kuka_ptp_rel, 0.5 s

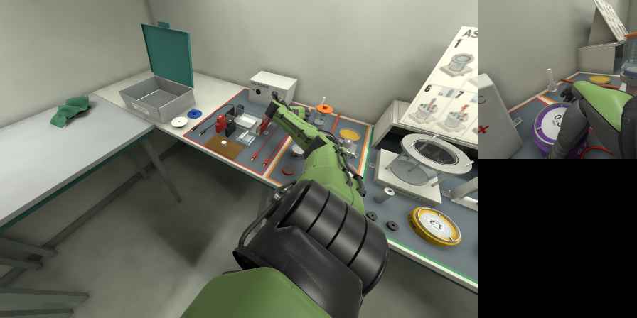R joints 10 63 63 -82 141, 358 -800 23, 32 -64 -70, -81 -57 14, 96, tips 8 -19 119, 21 116 118, 4 103 123, -13 100 121. Torso joints 625. Base. Camera 100 -59 517, 43 -50 -75, -76 -65 0

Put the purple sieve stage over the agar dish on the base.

PTP_REL {A1 2.40, A2 1.54, A3 5.35, A4 -8.66, A5 -1.02}
